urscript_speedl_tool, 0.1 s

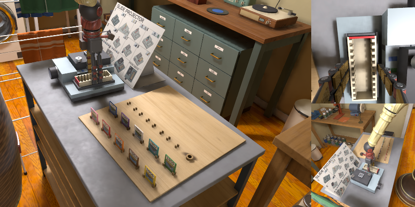R -209 593 1008, 0 100 0, -54 0 84, 66. Base. Camera 671, 6 58 81, 100 -10 0

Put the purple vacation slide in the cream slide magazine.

speedl(in_tool([-0.001, -0.008, -0.108, 0.00, 0.00, 0.00]), a=5)
rq_move(127)
set_base([0.000, 0.000, 0.00])
